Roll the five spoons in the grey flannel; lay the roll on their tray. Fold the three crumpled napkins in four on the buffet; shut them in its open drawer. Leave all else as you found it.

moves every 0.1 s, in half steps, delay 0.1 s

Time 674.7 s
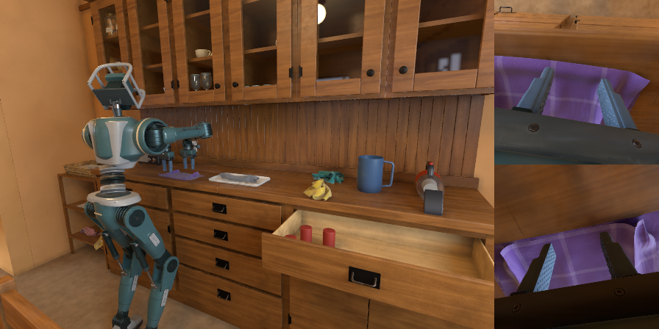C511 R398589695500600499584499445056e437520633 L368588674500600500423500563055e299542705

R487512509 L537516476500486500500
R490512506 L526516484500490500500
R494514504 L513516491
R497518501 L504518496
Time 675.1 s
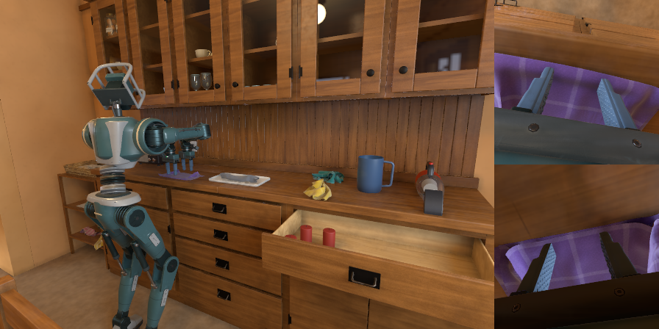C511 R395592697500600500584500446056e434522635 L375592669500600500417500556055e308545702

R500520500 L501520498
R502518501 L502520501
R499514502 L500516500
hold
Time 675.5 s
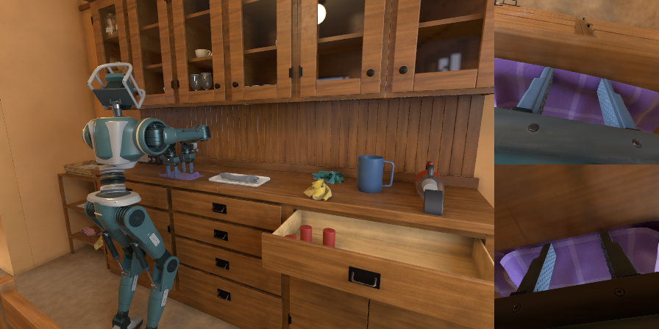C511 R395596697500600500584499445056e434524635 L376596669500600500417500556055e308547702

R500502500
hold
L502500501500498500500
hold
L500500500
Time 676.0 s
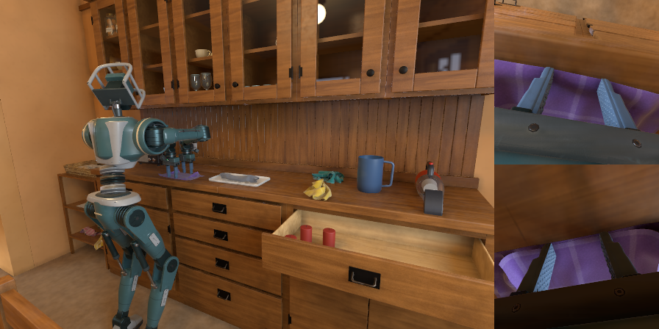C511 R395596697500600500584499445056e434524635 L376596669500600500417500555055e308547701

hold
R500502500 L500502500
R500506500 L500504500
R500508500 L500506500
R500508500
R500506500 L500504500
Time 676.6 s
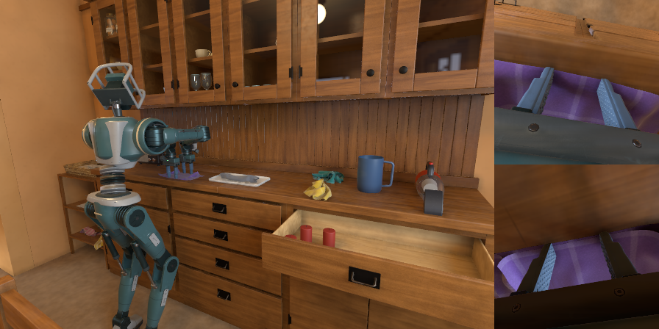C511 R395597697500600500584500445056e434525636 L376597669500600500416500555055e308548701

R500508500500500500494 L500506500500500500494
hold
hold
R501508498
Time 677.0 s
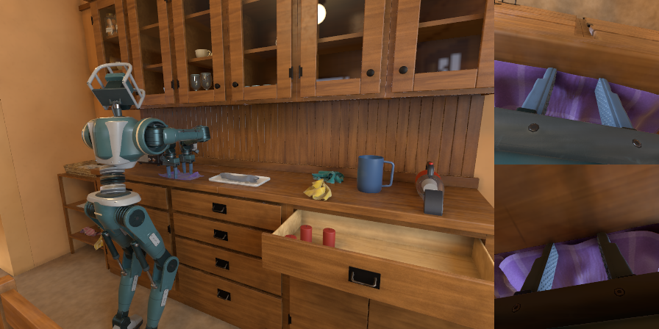C511 R395597697500600500584500445050e434525636 L376597669500600501416500555050e308548701

R501508498500500500494 L500506500500500500494
hold
R501508498500500500497 L500504500
R500506500498500499490
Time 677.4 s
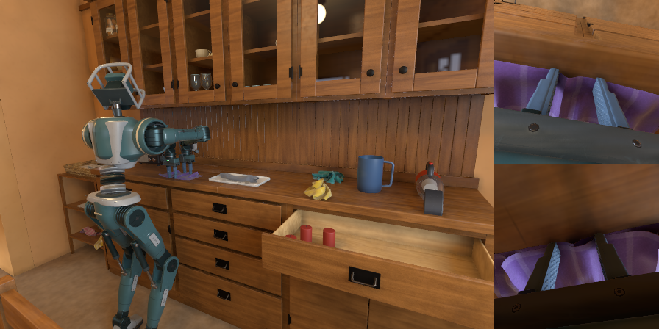C511 R394597697500600500584500445044e434525635 L376597669500600501416500555044e308548701

L500504500497500501494
R502508501500500500503
R503506499
L500506500
